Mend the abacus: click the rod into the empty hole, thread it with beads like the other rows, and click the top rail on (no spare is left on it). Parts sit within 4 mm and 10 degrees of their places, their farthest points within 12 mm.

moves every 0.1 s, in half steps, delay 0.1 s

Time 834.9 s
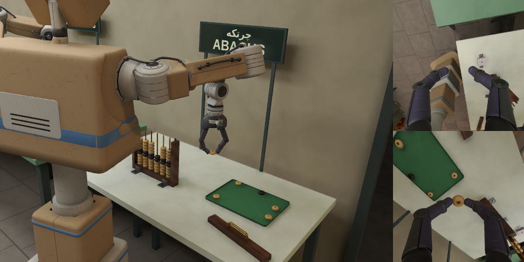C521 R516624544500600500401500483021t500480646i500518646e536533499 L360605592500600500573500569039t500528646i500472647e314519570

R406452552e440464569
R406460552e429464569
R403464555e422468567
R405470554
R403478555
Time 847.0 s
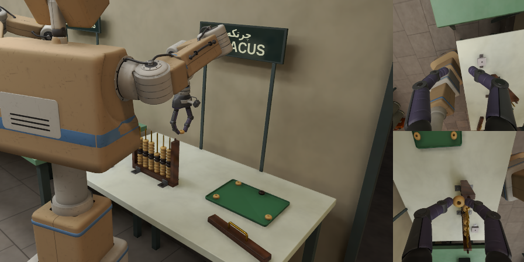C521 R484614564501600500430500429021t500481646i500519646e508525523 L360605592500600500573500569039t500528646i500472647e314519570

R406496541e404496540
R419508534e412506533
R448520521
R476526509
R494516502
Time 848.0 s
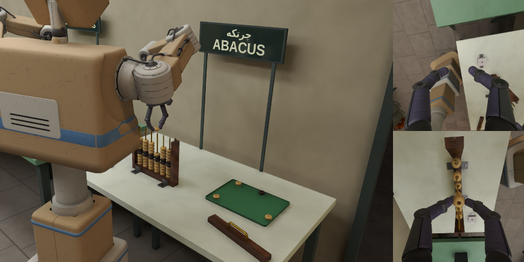C521 R463618574500600500430500429021t500481646i500519646e490527530 L360605592500600500573500569039t500528646i500472647e314519570

R505498496
R509500495
hold
hold
hold
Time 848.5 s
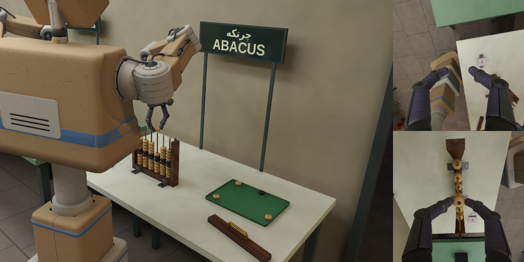C521 R464618574500600500430500429021t500481646i500519646e491528530 L360605592500600500573500569039t500528646i500472647e314519570

R503506497
R506516498
R504522499
R501524497
R500536496
R502548495
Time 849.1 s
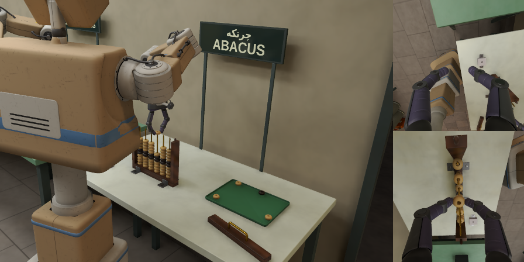C521 R465623574500600500430500429021t500481646i500519646e491532531 L360605592500600500573500569039t500528646i500472647e314519570

R502564495
R501572497
R501560497
R502542495
R500520496
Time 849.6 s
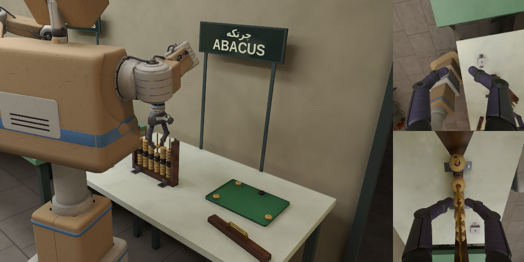C521 R465639574500600499430500429021t500481646i500519646e489543533 L360605592500600500573500569039t500528646i500472647e314519570

R501508497
hold
hold
R502498495
hold
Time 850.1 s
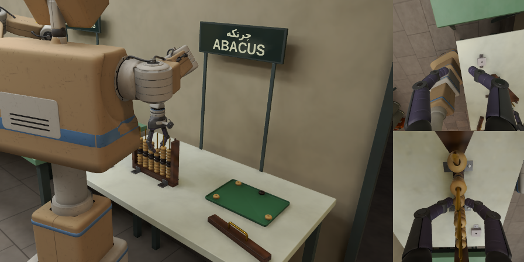C521 R465642574500600500430500429021t500481646i500519646e489544533 L360605592500600500573500569039t500528646i500472647e314519570

hold
R501498497t500503499i500496499
R501500497t500501500i500499500
Rt500499500i500501500
R500494496t500497500i500503500
R500476496t500495500i500505500
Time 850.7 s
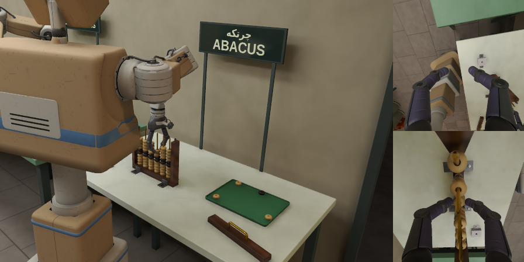C521 R465642574500600500430500429025t500480646i500521647e489544533 L360605592500600500573500569039t500528646i500472647e314519570

R500452496t500492500i500507500
R500424496i500505500
R503402497
R505394496
R508402493
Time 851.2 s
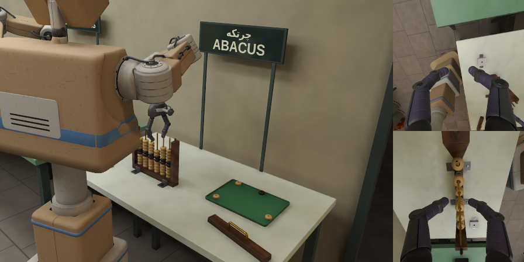C521 R465620574500600500430501429038t500472646i500527647e492531531 L360605592500600500573500569039t500528646i500472647e314519570

R518430485e512454485
R530458476e525466482
R553484463498498501500
R569502451
R584514443500496500500
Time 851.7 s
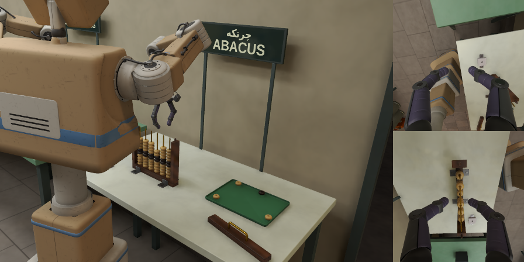C521 R475613567500600500431500428039t500472646i500527647e503523525 L360605592500600500573500569039t500528646i500472647e314519570

R589522440500494500500
R592526436500494500500
R592530436498494501500
R592534436
R590536439499494498500e559514446
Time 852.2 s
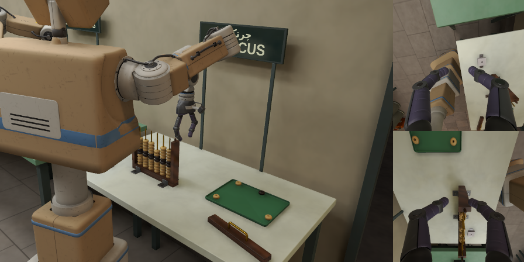C521 R498621552499600500434500425039t500472646i500527647e525527511 L360605592500600500573500569039t500528646i500472647e314519570

R587536440499494498500
R587536440500494500500e556530439
R589536440500494500500e556540432
R589536440e546536434
R590538439499494498500e540540434
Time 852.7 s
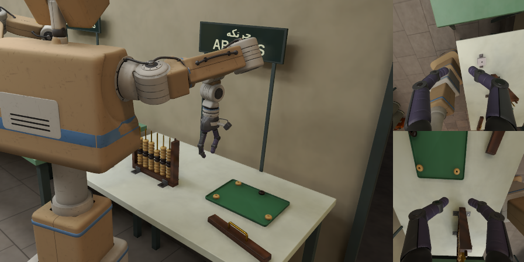C521 R521631537499600500438500421039t500472646i500527647e539534494 L360605592500600500573500569039t500528646i500472647e314519570

R589536440499494498500e536540431
R585534441499494498500e528542436
R588536438499494498500
R589538440499494498500
R587536440502494499500e511528449
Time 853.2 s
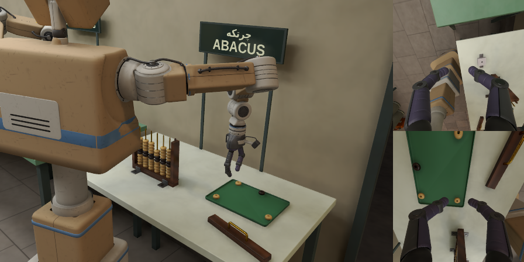C521 R544641522500600499443499418039t500472646i500527647e546543476 L360605592500600500573500569039t500528646i500472647e314519570

R589536440502494499500e511528453
R587536440
R582544444499496498500
R577552448499496498500
R559564459
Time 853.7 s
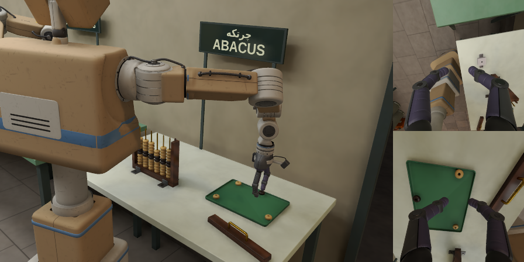C521 R566653508499600499446499416039t500472646i500527647e547549469 L360605592500600500573500569039t500528646i500472647e314519570

R542572470501498497500
R520564484
R506544493
R497522499
hold
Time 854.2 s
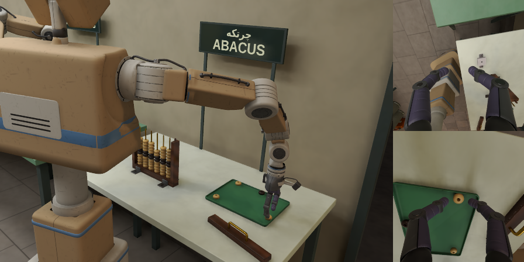C521 R572667503500600500447500415039t500472646i500527647e546558473 L360605592500600500573500569039t500528646i500472647e314519570

hold
hold
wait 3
R494494502
hold
R496496500
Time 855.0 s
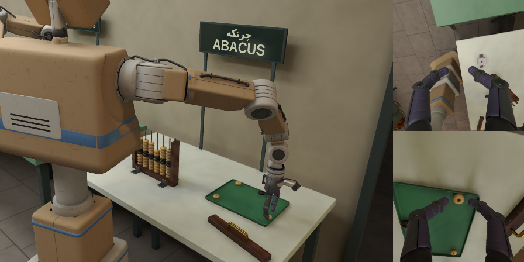C521 R572667504500600500447500415039t500472646i500527647e546557473 L360605592500600500573500569039t500528646i500472647e314519570

hold
hold
R497510497t500505500i500495500
R497522497
R497518497t500505500i500495500
R497508499t500505500i500495500
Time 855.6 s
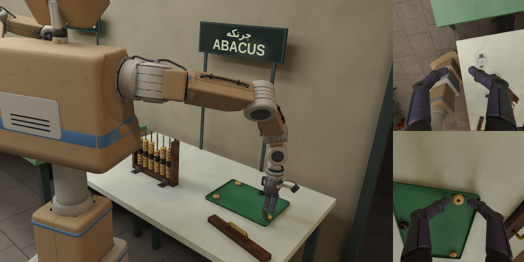C521 R572670504500600500447500416031t500476646i500523647e545560474 L360605592500600500573500569039t500528646i500472647e314519570

R497502499t500505500i500495500
Rt500505500i500495500
R497498499t500505500i500495500
R498494501t500501499i500497499
R496476501t500503499i500494498
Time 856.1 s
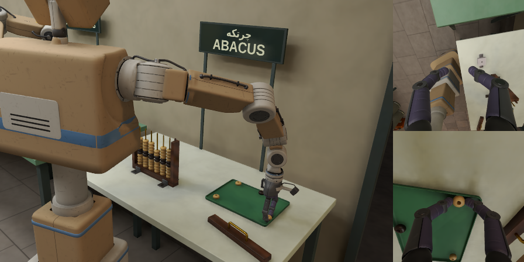C521 R571671504500600500447500416021t500482647i500519647e545560475 L360605592500600500573500569039t500528646i500472647e314519570

R492452503
R478426510t500505499i500494498
R461410521
R439412537
R424424547
